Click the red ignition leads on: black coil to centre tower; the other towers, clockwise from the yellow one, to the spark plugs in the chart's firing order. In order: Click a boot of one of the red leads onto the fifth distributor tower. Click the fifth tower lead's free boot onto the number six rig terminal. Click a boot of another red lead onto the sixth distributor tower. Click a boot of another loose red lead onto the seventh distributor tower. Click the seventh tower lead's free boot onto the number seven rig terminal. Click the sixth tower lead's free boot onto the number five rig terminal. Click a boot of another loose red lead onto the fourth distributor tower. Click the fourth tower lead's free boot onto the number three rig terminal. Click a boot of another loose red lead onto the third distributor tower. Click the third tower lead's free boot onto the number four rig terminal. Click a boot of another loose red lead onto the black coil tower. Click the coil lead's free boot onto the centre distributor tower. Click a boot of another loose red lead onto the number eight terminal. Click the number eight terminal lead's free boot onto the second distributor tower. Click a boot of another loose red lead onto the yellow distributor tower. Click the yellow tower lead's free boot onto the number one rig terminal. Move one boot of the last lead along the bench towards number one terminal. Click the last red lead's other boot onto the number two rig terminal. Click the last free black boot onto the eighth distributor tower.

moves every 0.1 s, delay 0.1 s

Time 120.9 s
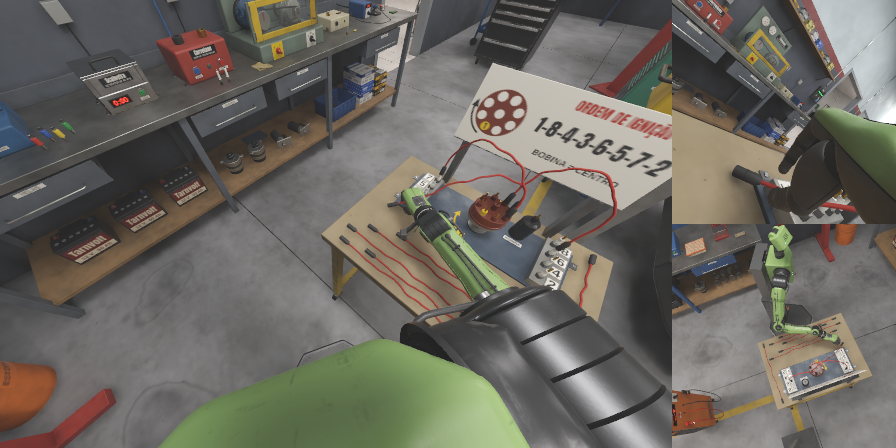C556 R563655380506587550481452586009t515529625i515564626m507543575r490540566e590615266 E482556

hold
hold
hold
R494507505
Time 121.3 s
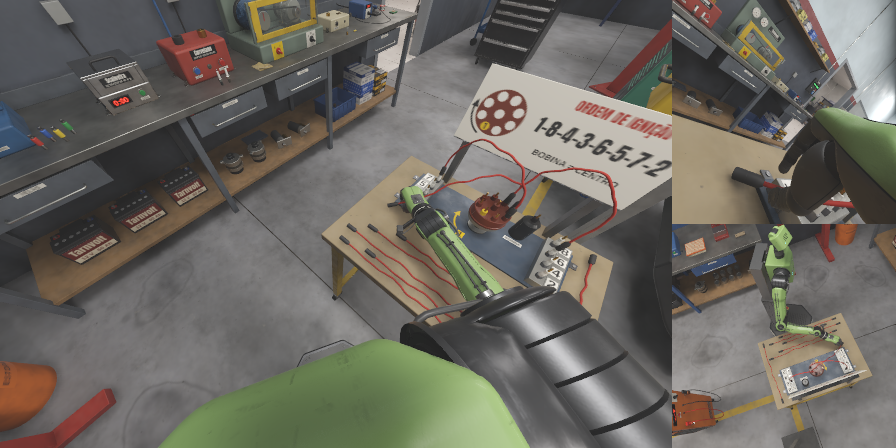C556 R563658384505587549488452587009t515529625i515564626m507543575r490540566e586618269 E482556

R488514510
R488516511
R492514509500499499500
R497512507
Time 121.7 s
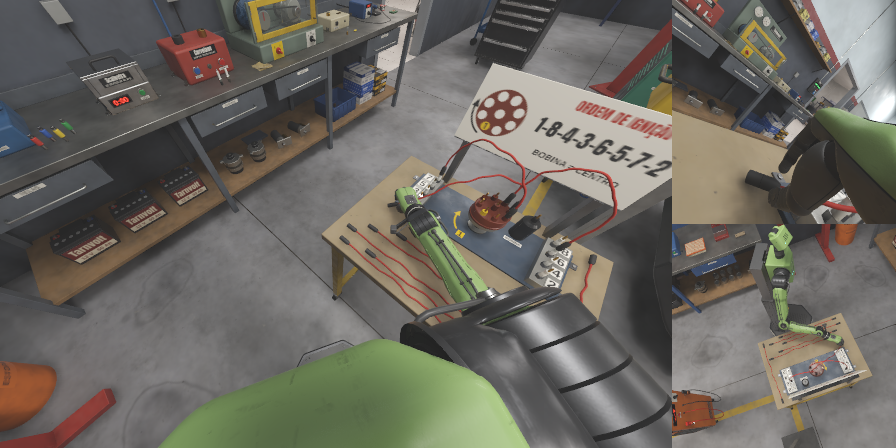C556 R559663387505587549487452587009t515529625i515564626m507543575r490540566e579621272 E482556

R499510505
hold
R499502501
hold
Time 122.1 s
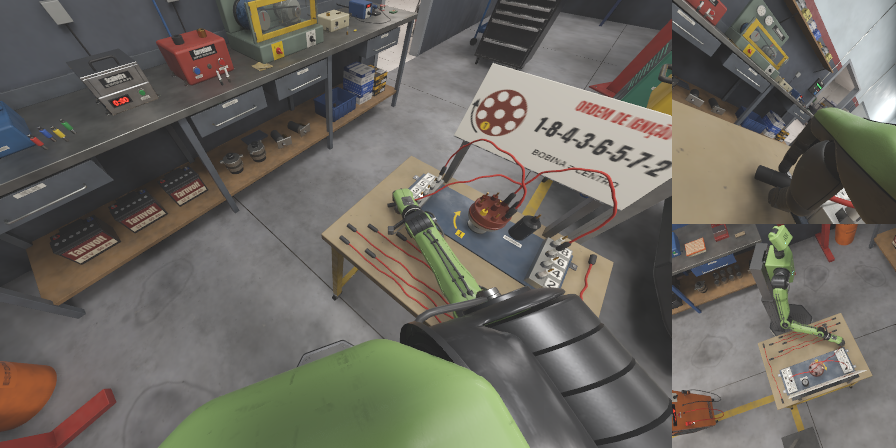C556 R558666389506587549486452587009t515529625i515564626m507543575r490540566e576622274 E482556

Rt500506500i500494500
hold
Rt500506500i501494500
Rt500502499
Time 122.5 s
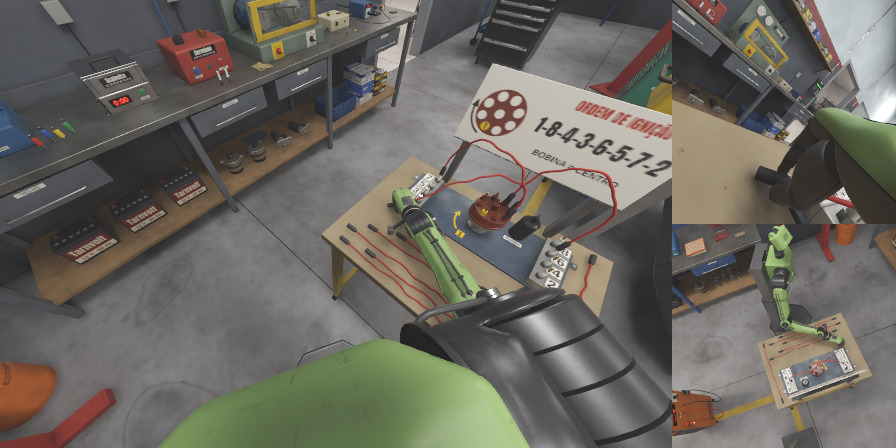C556 R558666389506587549487452587004t515533625i515561626m507543575r490540566e575622274 E482556

Rt501510497i502489496m500500498r500500499
Rt502518493i503481492m500500497r500500497
Rt503523491i504477490m500500497
Rm500500497r500500497
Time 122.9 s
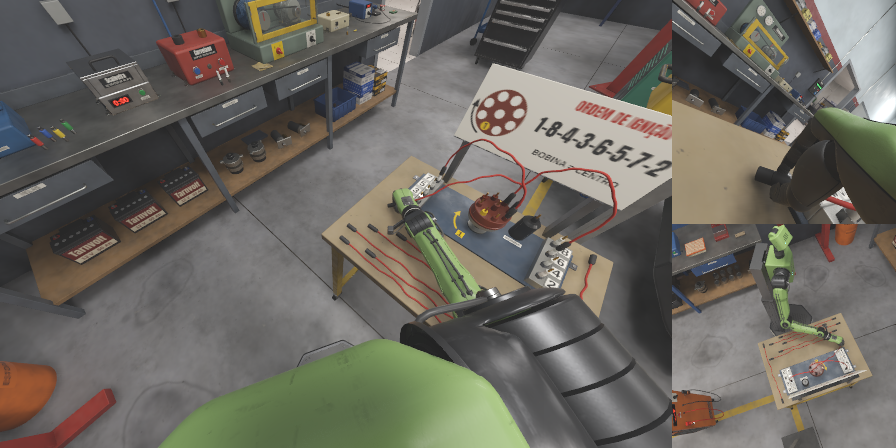C556 R558666389506587549487452587002t515534624i516558625m507543573r490540564e575622274 E482556

Rt503523491m500500497r500500497
Rm500500497
Rm500500497r500500497
hold
Rm500500497r500501497
R500494500501499499500
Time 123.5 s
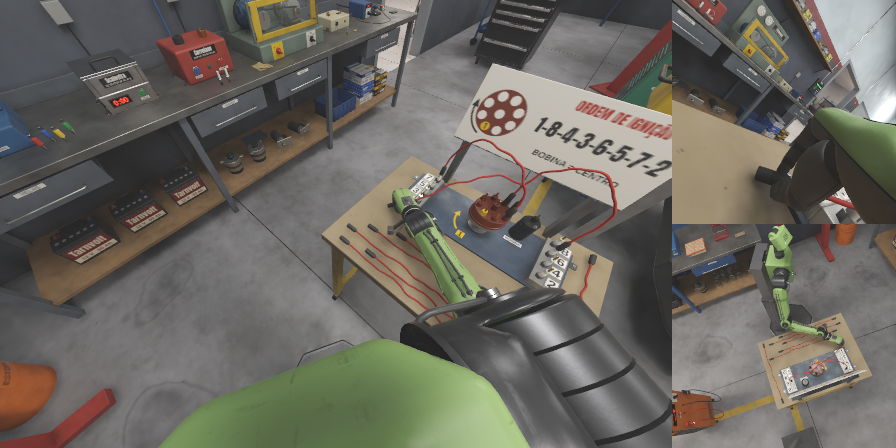C556 R558666389506587549487452587001t515535624i516558625m507544568r490540559e575622274 E482556

R501483500504497498500m500500497r500501498
R504474501506495494500
R508471503507493489500
R512472505506493485500m500501498r500502499
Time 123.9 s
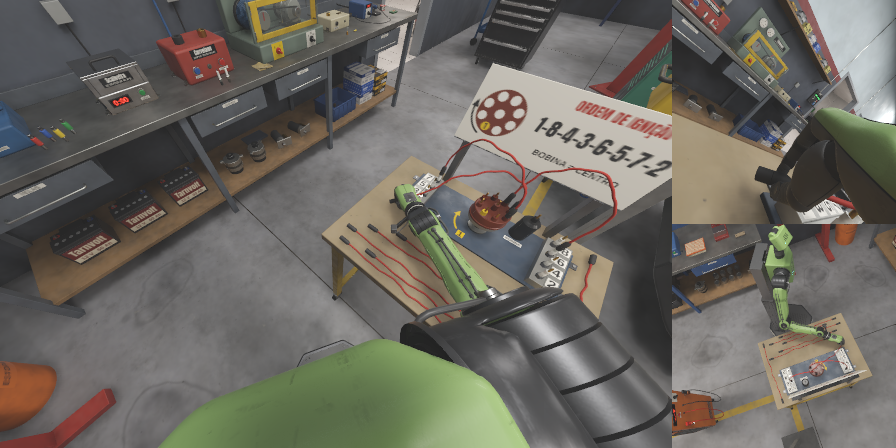C556 R559659390508584554479448583001t515534624i516558625m507544564r490541557e579621273 E482556

R515475507505494482500
R517478509505494480500
R519479510504494478500
R522479511504495476500
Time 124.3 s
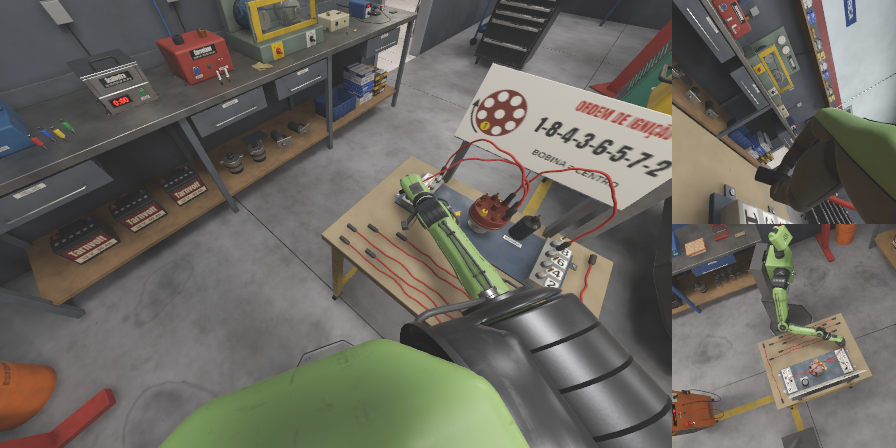C556 R566649392522577561461450577002t515535624i516558625m507545563r490543556e585616274 E482556

R524479512503495474500
R526481512503496473500
R528483513502496472500
R529485513501497472500
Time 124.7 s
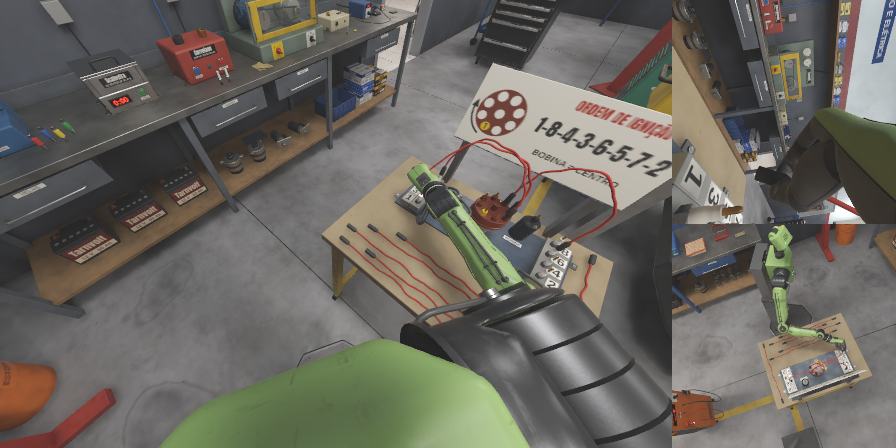C556 R576641397543562566439465572002t515535624i516558625m507545563r490543556e590612278 E482556

R529488514500499473500
R528494514498501477500
R526502514497503483500
R520509512497504491500
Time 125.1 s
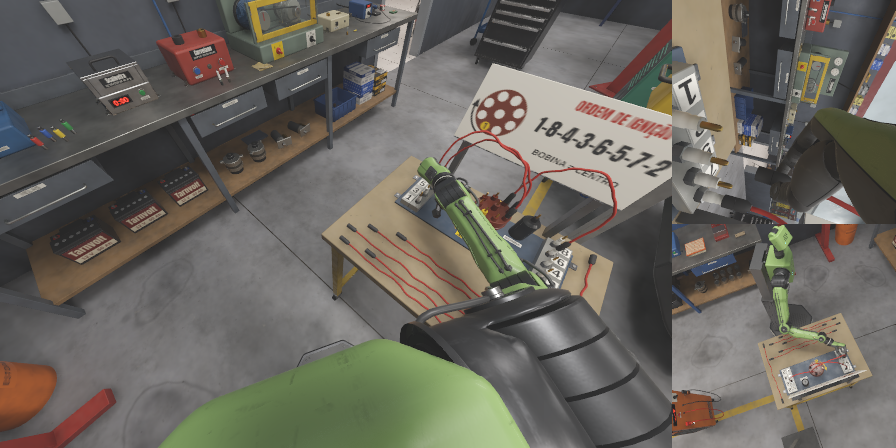C556 R591635403563541566429494570002t515535624i516559625m507545563r490543556e591609282 E482556

R512513509497504498500
R505511506498504501500
hold
R499501500500501501500
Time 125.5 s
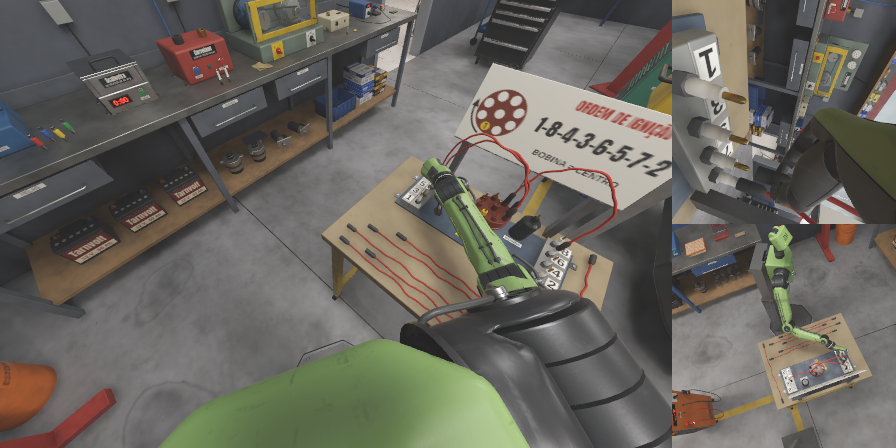C556 R596640406568541561433499574002t515535624i516559625m507545563r490543556e587610287 E482556

hold
R500500499
R500501500
R500503499500499500500
R499504499
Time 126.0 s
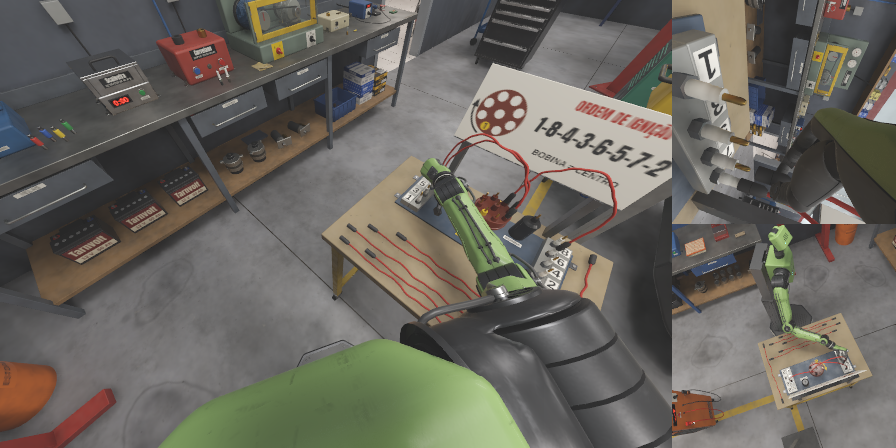C556 R595640406567542561433499574002t515535624i516559625m507545563r490543556e586610287 E482556

R500504499
R500504500
R500504500
R499503500
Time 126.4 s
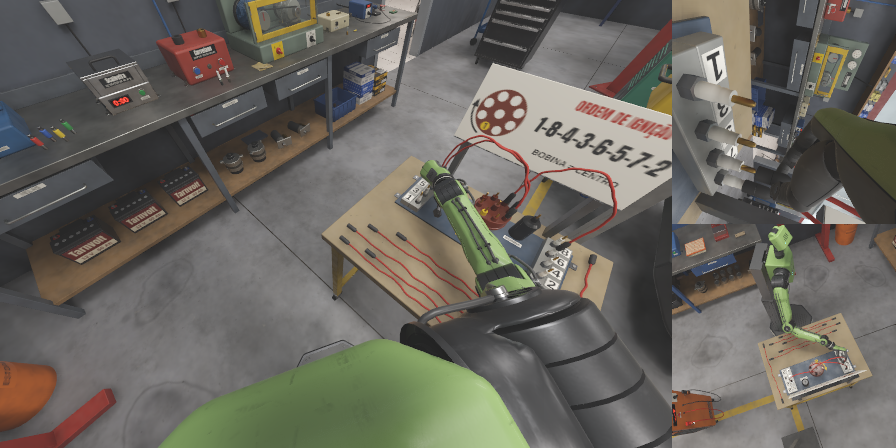C556 R595642406567541562433499574002t515535624i516559625m507545563r490543556e586610287 E482556

R500503500
R500503500
hold
hold
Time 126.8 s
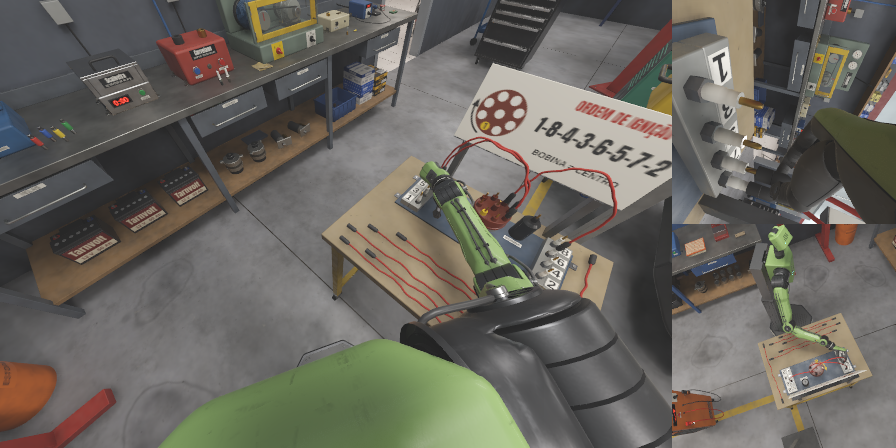C556 R595643406567542562432499574002t515535624i516559626m507545563r490543556e585611287 E482556

hold
R501503499500500501500t505526489i505475488
R501506499500501502500t505528488i505472487
R502509499499501502500t505529487
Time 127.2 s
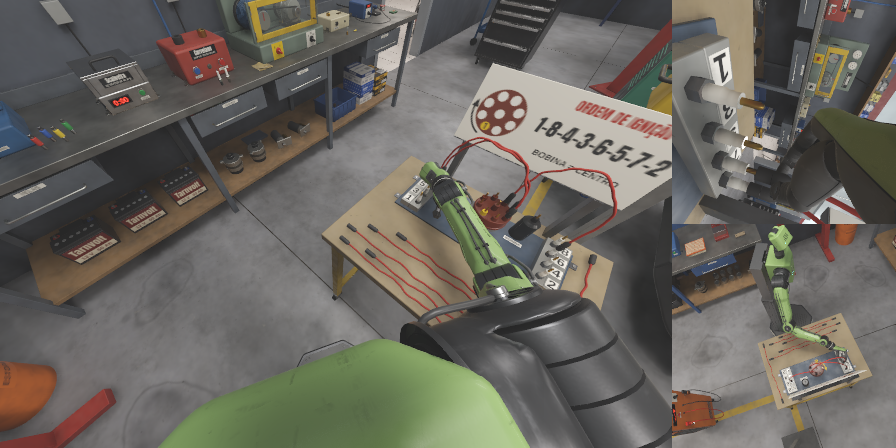C556 R596644406566542562432499574002t515535624i516559625m507545563r490543556e585611287 E482556

R503511499
R503512498i506471486
R503512498
R503511498
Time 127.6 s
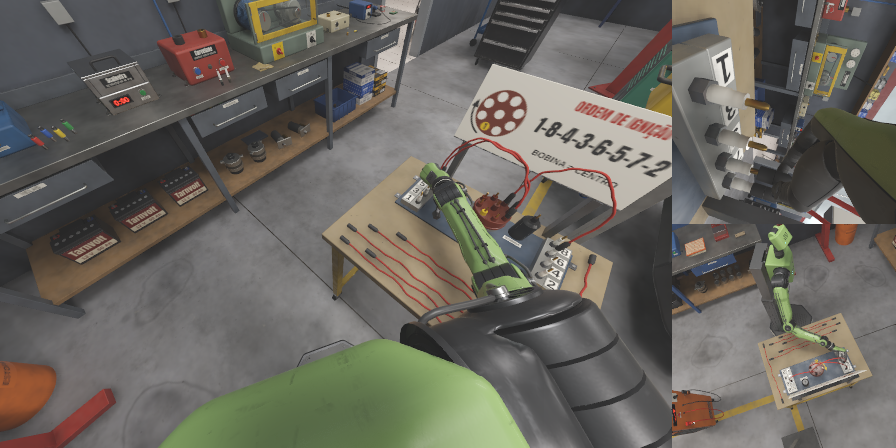C555 R596645407566543562433497574001t514536624i516559626m507545563r490543556e585611288 E482556

Rt506527489
hold
hold
hold
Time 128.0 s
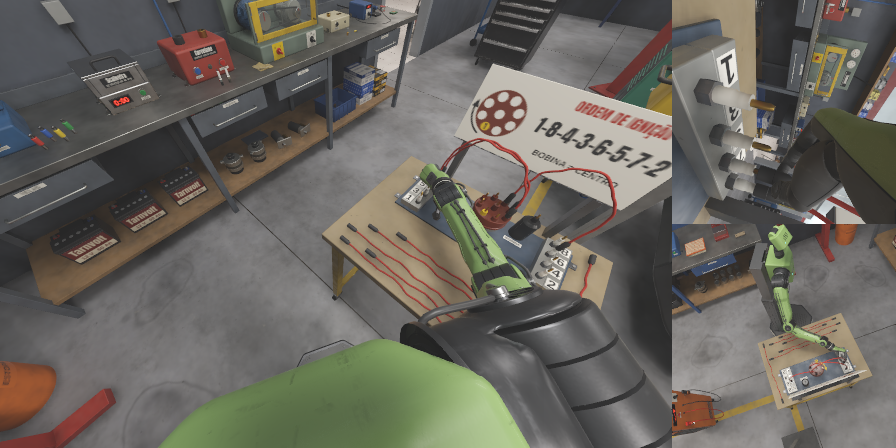C555 R596646407566543562433497574001t514536624i516559626m507545563r490543556e585611288 E482556

R501504500t503514495i502484494
R500501500t500500499i500499500
R500500500499501501500t500499500i500501500
R500499500t500498500i500503500
R500494500499501500500t500497500i500503499
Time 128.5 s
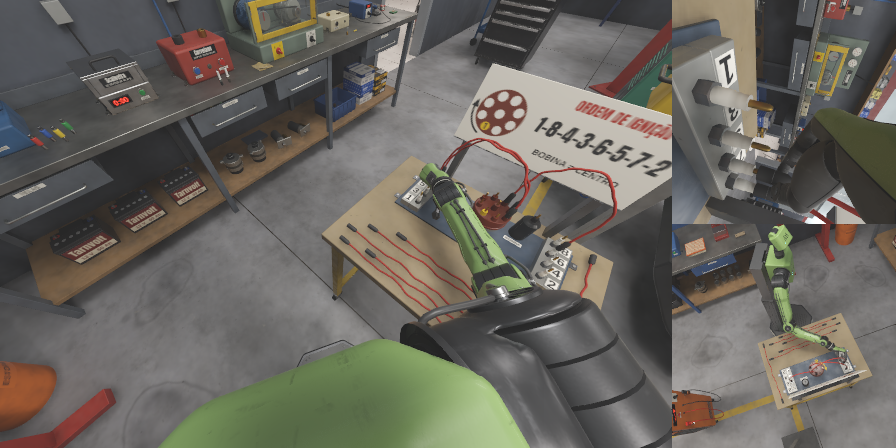C556 R596646406566543561433498574003t514534624i515561626m507545563r490543556e585611288 E482556

R499490500t500496500i499503499m500500502r500499502
R499491500500501500500m500497504r500498506
Rt501498500i500501500m500499507r500497507
Rm500500504r500498506
